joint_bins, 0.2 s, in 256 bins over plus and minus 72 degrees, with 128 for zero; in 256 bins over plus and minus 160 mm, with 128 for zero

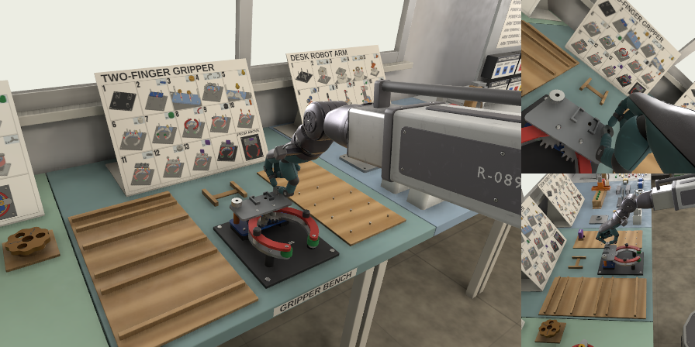R joints 3 78 65 4 -42 -6, 692 -14 69, 0 1 -100, 100 0 0, 0, tips 17 33 104, 18 63 104, 7 32 70, -8 28 65, -17 31 57. Torso joints 637. Base. Camera 83 401 510, 75 -45 -48, -49 -87 5

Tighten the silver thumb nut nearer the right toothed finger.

120 128 131 91 120 190 0 128 129 127 128 128 128 128 129 127 128 128 128 128 128 128 128 128 128 128
